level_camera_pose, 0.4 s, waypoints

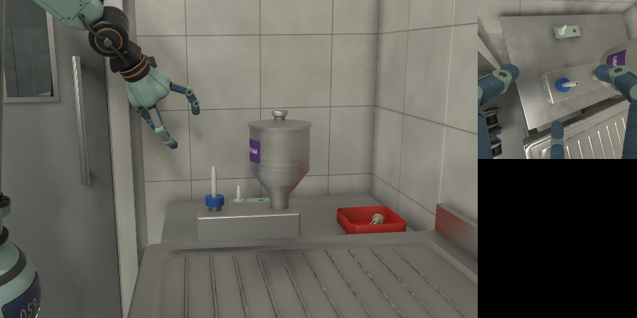R -146 153 1075, 38 78 49, 82 -5 -57, 99, tips 0 -58 147, 50 29 146, -50 29 147. Base. Camera 412, 0 21 98, 100 1 0
R464538519538578549582495443099t500500500i500500500m500500500 B500500500

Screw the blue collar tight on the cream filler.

done
